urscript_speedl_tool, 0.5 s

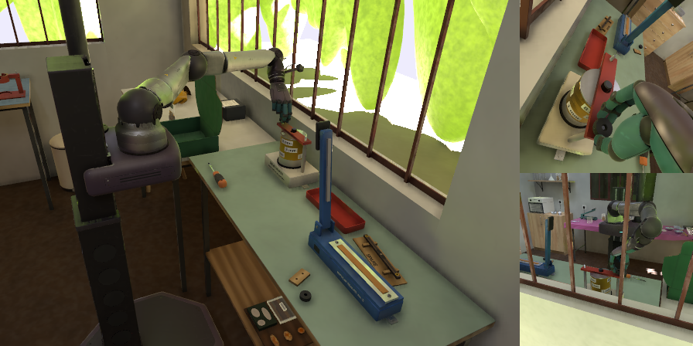R 113 600 1484, 1 100 1, 26 0 -97, 21, tips 13 28 124, 24 63 125, 6 65 125, -10 43 56, -22 42 51. Base. Camera 803, 2 50 87, 100 -3 0

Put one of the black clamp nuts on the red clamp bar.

speedl(in_tool([0.000, -0.001, 0.000, -0.01, 0.00, -0.02]), a=5)
rq_move(239)
set_thumb([0.000, -0.010, 0.003])
set_index([0.001, 0.005, 0.000])
set_middle([0.001, 0.004, 0.001])
set_ring([0.000, 0.000, 0.000])
set_little([0.000, 0.000, 0.000])
set_base([0.000, 0.000, 0.000])
